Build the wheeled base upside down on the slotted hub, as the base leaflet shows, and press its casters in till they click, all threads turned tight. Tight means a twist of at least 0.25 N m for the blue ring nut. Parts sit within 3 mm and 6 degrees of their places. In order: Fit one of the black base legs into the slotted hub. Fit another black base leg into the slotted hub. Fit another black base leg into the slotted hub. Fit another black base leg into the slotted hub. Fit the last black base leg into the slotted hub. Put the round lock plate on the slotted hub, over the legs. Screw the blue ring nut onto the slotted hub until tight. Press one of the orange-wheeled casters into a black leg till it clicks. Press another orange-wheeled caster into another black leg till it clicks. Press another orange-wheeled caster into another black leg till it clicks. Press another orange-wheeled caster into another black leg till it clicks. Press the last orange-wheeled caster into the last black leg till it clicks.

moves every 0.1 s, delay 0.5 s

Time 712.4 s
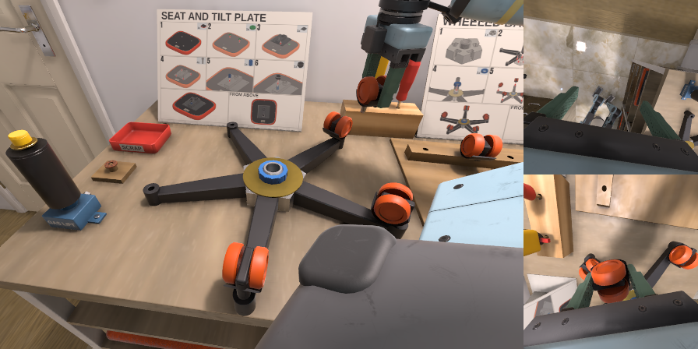C541 R554552367500600503522503402057e615516321 L396526229500600500521500598110e406505160 E448540

R465504511500496501500e470471505
R458508515500495501500
R453512518500495500500
R448515521500495500500
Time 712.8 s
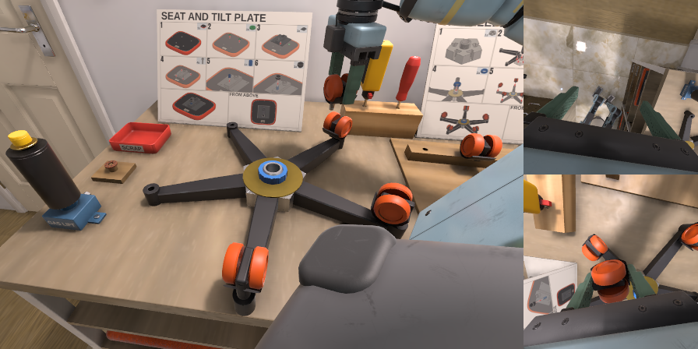C541 R540553371500600502526502403057e604513330 L396526229500600500521500598110e406505160 E448540

R445517522500494501500
R446518524500494501500
R449518524500494501500
R458517521500495501500
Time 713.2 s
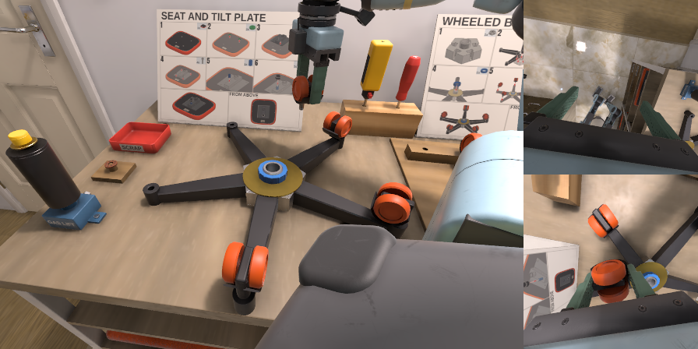C541 R524556378500600501531501405057e587503334 L396526229500600500521500598110e406505160 E448540

R467514517500496501500
R476509513501497501500
R484506509501497501500e483512505
R492503505e493510505
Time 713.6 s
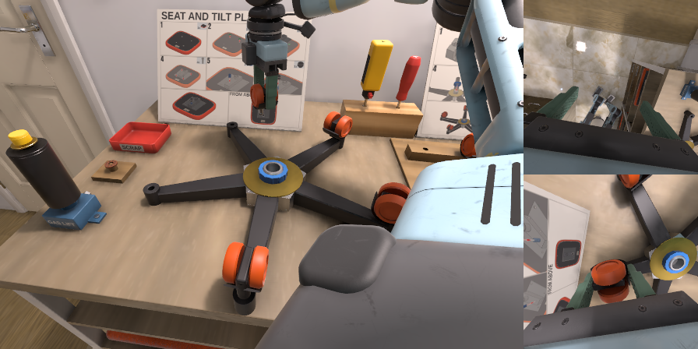C541 R502564387501600500539499408057e561502339 L396526229500600500521500598110e406505160 E448540

hold
hold
hold
hold
